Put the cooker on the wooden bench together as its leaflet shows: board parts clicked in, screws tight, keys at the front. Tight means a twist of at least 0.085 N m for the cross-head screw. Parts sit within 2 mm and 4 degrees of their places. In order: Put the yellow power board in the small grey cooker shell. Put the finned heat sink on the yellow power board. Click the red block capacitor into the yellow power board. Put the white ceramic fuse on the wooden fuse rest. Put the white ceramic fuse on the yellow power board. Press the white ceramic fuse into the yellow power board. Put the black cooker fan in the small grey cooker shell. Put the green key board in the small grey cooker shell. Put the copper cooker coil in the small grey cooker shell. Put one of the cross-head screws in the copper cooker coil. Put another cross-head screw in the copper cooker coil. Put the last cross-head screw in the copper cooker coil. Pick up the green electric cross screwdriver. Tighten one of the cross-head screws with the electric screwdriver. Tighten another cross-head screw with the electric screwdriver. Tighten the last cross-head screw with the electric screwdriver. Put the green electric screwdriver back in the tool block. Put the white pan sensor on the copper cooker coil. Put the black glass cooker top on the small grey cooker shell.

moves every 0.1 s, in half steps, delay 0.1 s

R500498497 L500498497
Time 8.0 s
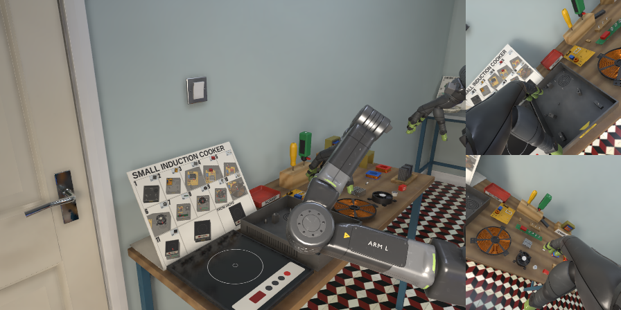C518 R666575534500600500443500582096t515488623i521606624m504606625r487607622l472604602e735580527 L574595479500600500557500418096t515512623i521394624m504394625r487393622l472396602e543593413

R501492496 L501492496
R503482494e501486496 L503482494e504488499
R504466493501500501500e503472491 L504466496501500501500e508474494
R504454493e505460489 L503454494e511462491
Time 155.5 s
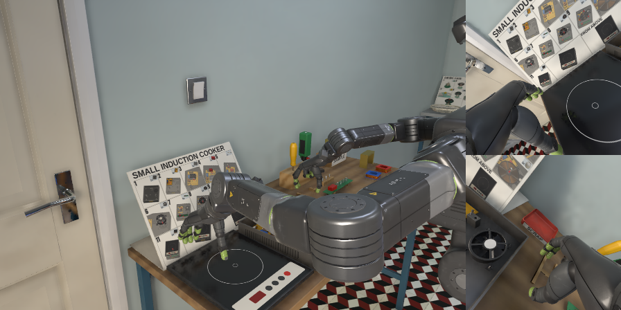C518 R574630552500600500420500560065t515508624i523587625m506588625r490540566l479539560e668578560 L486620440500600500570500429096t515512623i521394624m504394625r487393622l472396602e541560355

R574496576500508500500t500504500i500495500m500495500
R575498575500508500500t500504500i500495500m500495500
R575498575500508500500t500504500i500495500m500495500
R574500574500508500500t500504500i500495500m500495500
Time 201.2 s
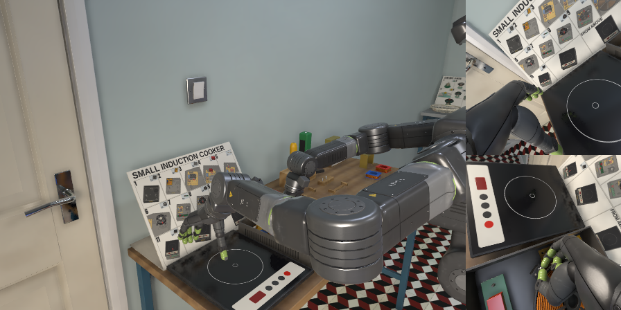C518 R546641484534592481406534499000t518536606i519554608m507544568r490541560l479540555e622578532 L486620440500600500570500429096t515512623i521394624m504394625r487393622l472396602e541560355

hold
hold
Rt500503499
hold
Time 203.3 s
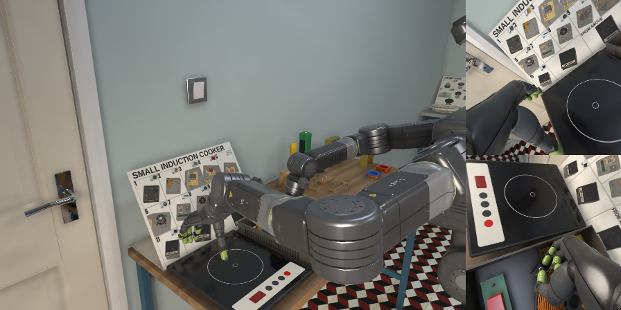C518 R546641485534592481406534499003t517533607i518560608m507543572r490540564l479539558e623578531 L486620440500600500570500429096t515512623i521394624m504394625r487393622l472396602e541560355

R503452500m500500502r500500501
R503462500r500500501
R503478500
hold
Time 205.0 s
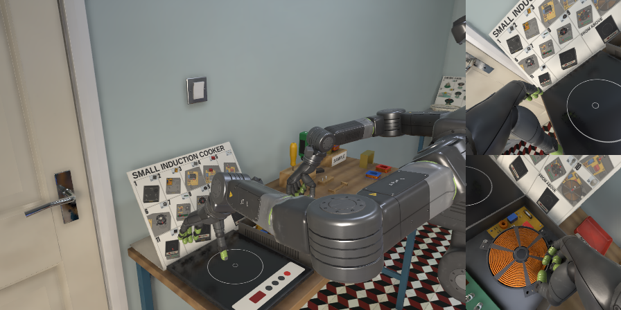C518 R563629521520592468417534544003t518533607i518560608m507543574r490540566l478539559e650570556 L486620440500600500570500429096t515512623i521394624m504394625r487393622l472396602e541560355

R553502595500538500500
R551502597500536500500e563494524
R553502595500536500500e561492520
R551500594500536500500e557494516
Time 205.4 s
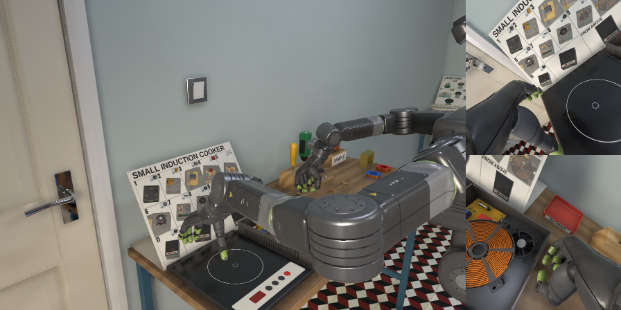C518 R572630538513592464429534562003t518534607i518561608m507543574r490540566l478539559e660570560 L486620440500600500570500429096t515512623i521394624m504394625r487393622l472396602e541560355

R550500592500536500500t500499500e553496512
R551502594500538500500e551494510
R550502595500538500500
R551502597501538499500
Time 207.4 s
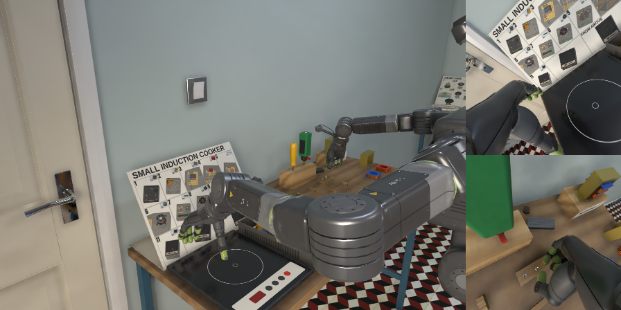C518 R608639614476592471516534593004t517533606i518561608m507543574r490540566l478539559e683571564 L486620440500600500570500429096t515512623i521394624m504394625r487393622l472396602e541560355

R499516499
R496532499499500499500
R497542500
R500536500
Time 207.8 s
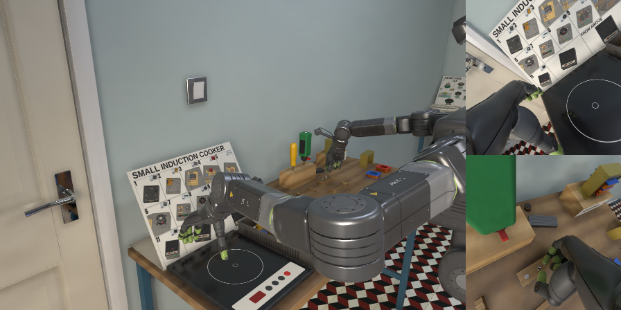C518 R607644614476592470516534593004t517533606i518561608m507543574r490540566l478539559e681573564 L486620440500600500570500429096t515512623i521394624m504394625r487393622l472396602e541560355

R501522499
hold
hold
Ri499501500
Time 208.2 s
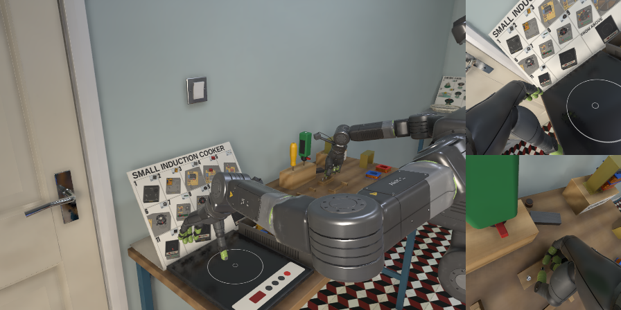C518 R607648614476592470516534593004t517533606i518561608m507543574r490540566l478539559e680576563 L486620440500600500570500429096t515512623i521394624m504394625r487393622l472396602e541560355

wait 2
R503500500t500505500i500495500
hold
R503502500i501495500
Rt500499500i501495500
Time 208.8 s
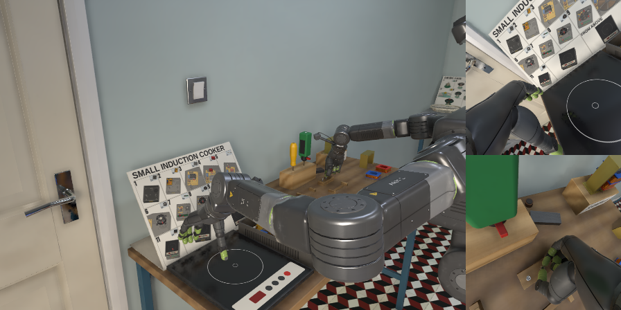C518 R607648614476592470516534593000t517537606i518557608m507543574r490540566l478539559e680576563 L486620440500600500570500429096t515512623i521394624m504394625r487393622l472396602e541560355

R503500500t500497500i500499500
Rt500500499i500498499m500500498r500500499l501500499
R503496500t500501498i500499498m500500497r500500497l501500497
R503486500t500503499i500497499m500500497
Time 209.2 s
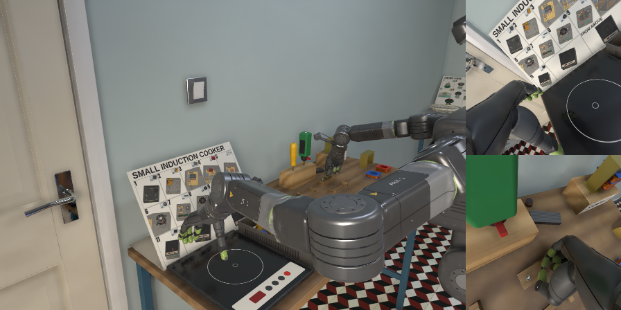C518 R607648614476592470516534593000t517535606i519555607m507543573r490540565l479539559e680576563 L486620440500600500570500429096t515512623i521394624m504394625r487393622l472396602e541560355

R501474501i500498499m500500497r500500497e504482504
R500466500i500498500m500500497r500500497l500501498
R501466499m500500497r500501498
R501478499t501503498r500501498l500501498
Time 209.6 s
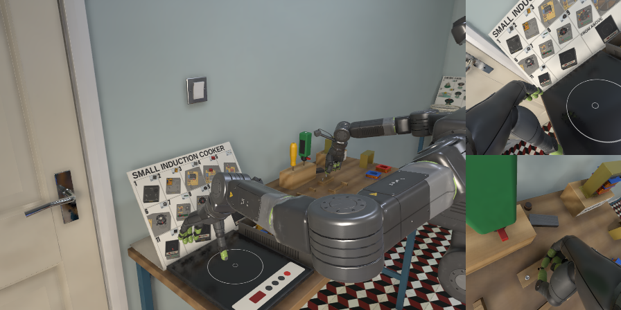C518 R607643614476592470516534593000t517535606i519554607m507543570r490540561l479540556e680573564 L486620440500600500570500429096t515512623i521394624m504394625r487393622l472396602e541560355

Rt501504498m500501498
Ri501497499r499501499
hold
R501494499r500501499
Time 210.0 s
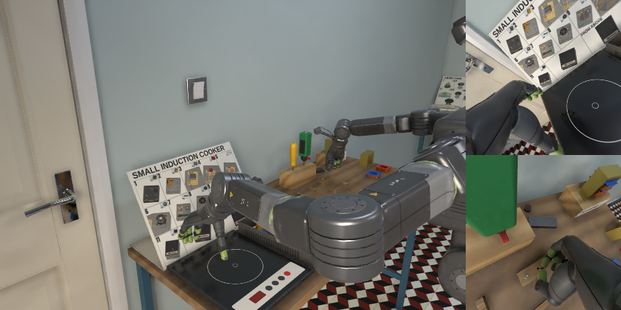C518 R607642614476592470516534593000t518535606i519554608m507544567r490541560l479540554e681572564 L486620440500600500570500429096t515512623i521394624m504394625r487393622l472396602e541560355

R501476499i500497498m500500499
R501456493
R498452465
R492462434
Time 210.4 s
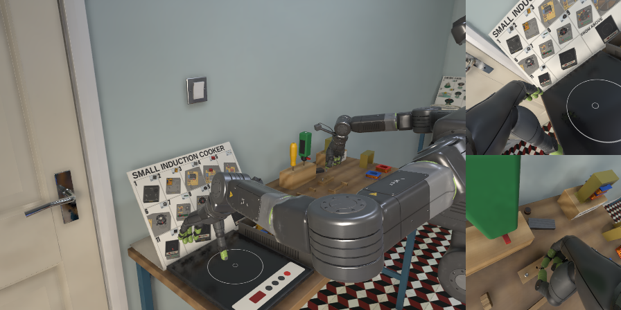C518 R607636613476592470517534593000t518535606i519554608m507544566r490542559l479540554e682570564 L486620440500600500570500429096t515512623i521394624m504394625r487393622l472396602e541560355

R485478408
R484492398500498500500e523494500
R485500397e514494500
R484500398
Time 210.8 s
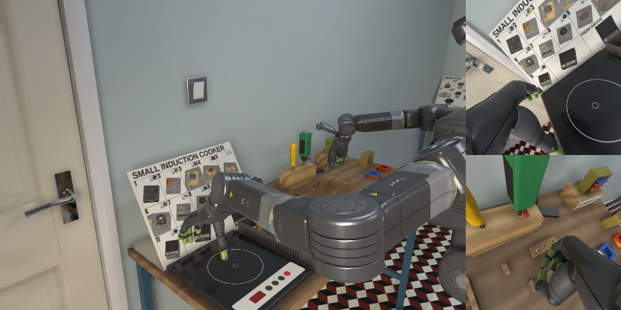C518 R604632594476593471516533593000t518535606i519554608m507544566r490542559l479540554e688568565 L486620440500600500570500429096t515512623i521394624m504394625r487393622l472396602e541560355

R475498399
R466500403500498500500
R449500409
R436500419497498500500e435502498
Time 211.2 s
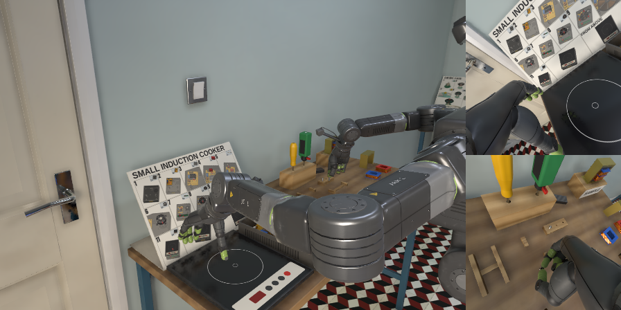C518 R598633573476593471515533593000t518535606i519554608m507544566r490542559l479540554e686569564 L486620440500600500570500429096t515512623i521394624m504394625r487393622l472396602e541560355

R426498429497498500500
R421498435
R418498435500498500500
R420498436
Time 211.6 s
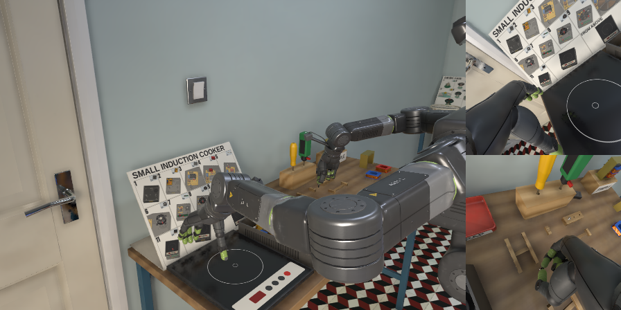C518 R583633558477593470515534593000t518535606i519554608m507544566r490542559l479540554e671570563 L486620440500600500570500429096t515512623i521394624m504394625r487393622l472396602e541560355

R421498438500498500500e413504472
R420498436e413502466
R420498436501498501500e413502461
R421498435e416504455
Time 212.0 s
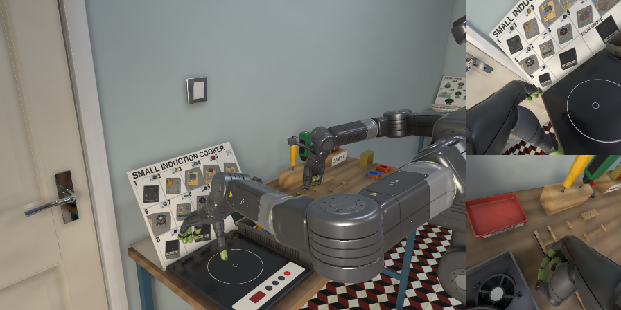C518 R566633545478593469513534593000t518535606i519554608m507544566r490542559l479540554e652571557 L486620440500600500570500429096t515512623i521394624m504394625r487393622l472396602e541560355

R420498436e414502448
R421496438499498501500
R422498439
R427498441
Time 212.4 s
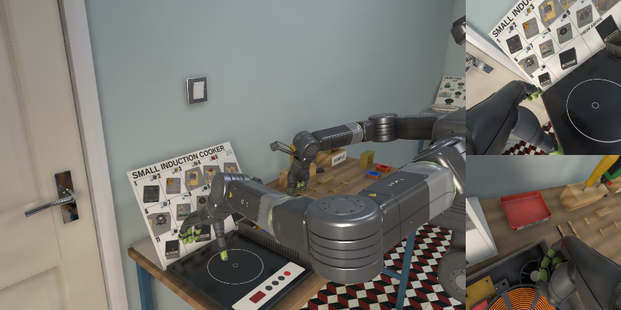C518 R549633532478592469512534593000t518535606i519554608m507544566r490542559l479540554e635572546 L486620440500600500570500429096t515512623i521394624m504394625r487393622l472396602e541560355

R438498449501500501500
R455496463
R477496481
hold
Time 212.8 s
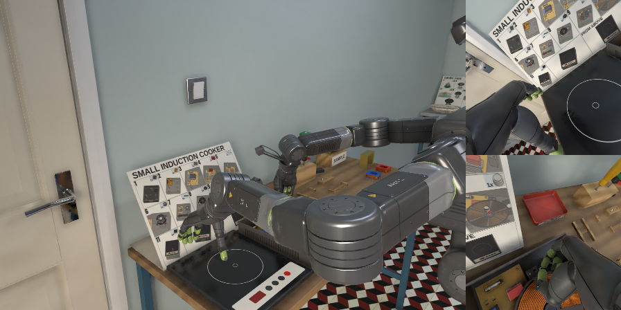C518 R537633522478593469512534593000t518535606i519554608m507544566r490542559l479540554e622573533 L486620440500600500570500429096t515512623i521394624m504394625r487393622l472396602e541560355

hold
hold
R504508499
R503518497499498501500
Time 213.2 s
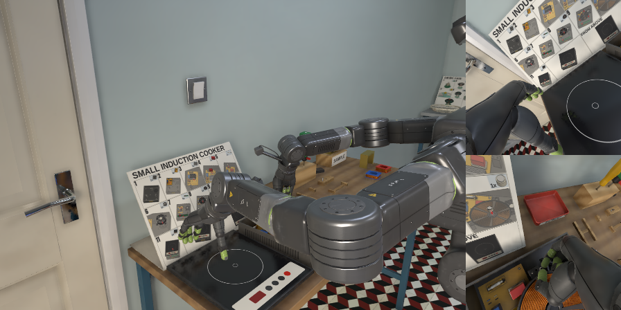C518 R537633522478593469512534593000t518535606i519554608m507544566r490542559l479540554e622573533 L486620440500600500570500429096t515512623i521394624m504394625r487393622l472396602e541560355

R504524499e499508496
R504522501e499506496
R503518500
R503514500
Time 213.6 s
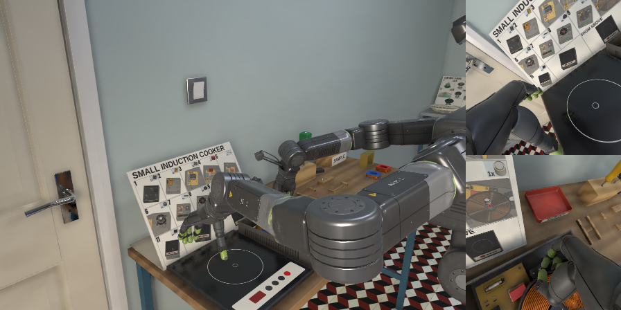C518 R537638521478592469511534593000t518535606i519554608m507544566r490542559l479540554e622575532 L486620440500600500570500429096t515512623i521394624m504394625r487393622l472396602e541560355

R501510499
R503506500
R503504500
R503502500
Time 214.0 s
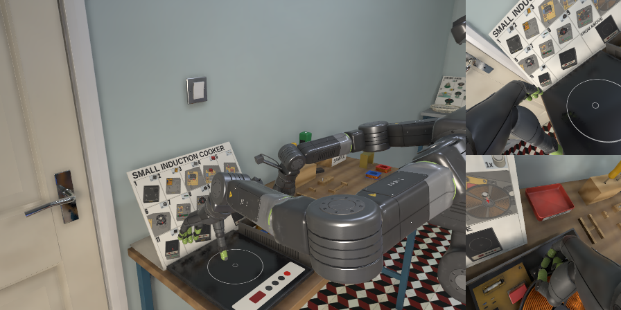C518 R537640521477592469511534593000t518535606i519554608m507544566r490542559l479540554e622576532 L486620440500600500570500429096t515512623i521394624m504394625r487393622l472396602e541560355

R503502500
hold
hold
hold
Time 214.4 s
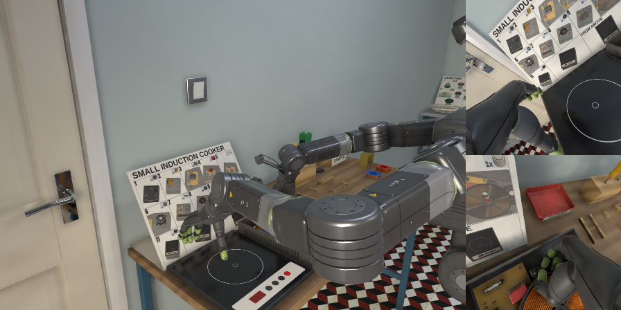C518 R537640521477592469510534593000t518535606i519554607m507544566r490542559l479540554e622576532 L486620440500600500570500429096t515512623i521394624m504394625r487393622l472396602e541560355

hold
R504496501
R504492501
hold
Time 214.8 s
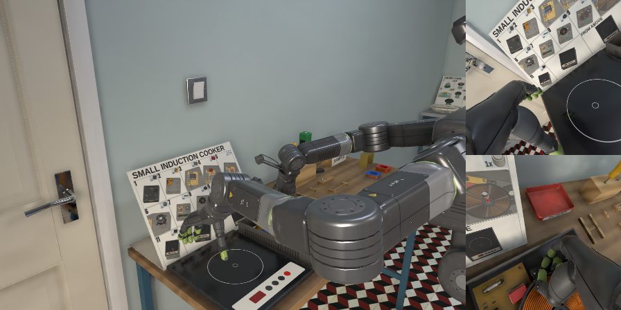C518 R537640521478592469511534593000t518535606i519554607m507544566r490542559l479540554e622576532 L486620440500600500570500429096t515512623i521394624m504394625r487393622l472396602e541560355

hold
R501496499
hold
hold
R501498501
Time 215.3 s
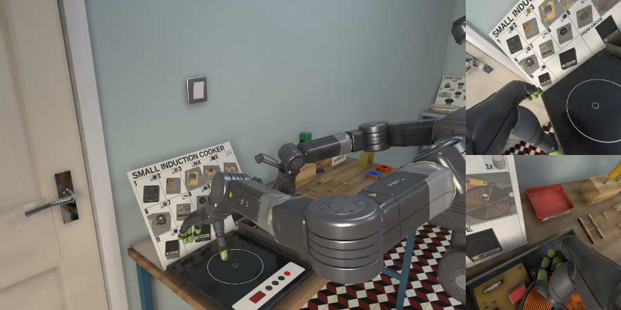C518 R537640521477592469511534593000t518535606i519554607m507544566r490542559l479540554e622576532 L486620440500600500570500429096t515512623i521394624m504394625r487393622l472396602e541560355

R501498504
R500500503
R501502501
R503504500
